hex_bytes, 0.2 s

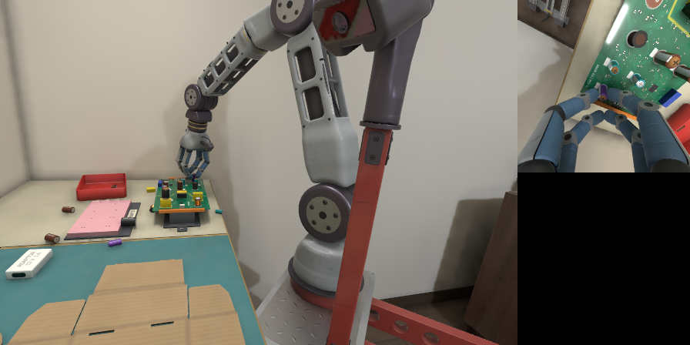R -208 262 895, -14 98 14, -70 0 -71, 9, tips 18 -13 146, 18 12 147, -18 7 146, -18 -6 146. Base. Camera 1129, 2 26 96, 100 -8 0

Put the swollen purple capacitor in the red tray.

800800800800800800FFF8008837BB80074178580074A7918008B678F800800800
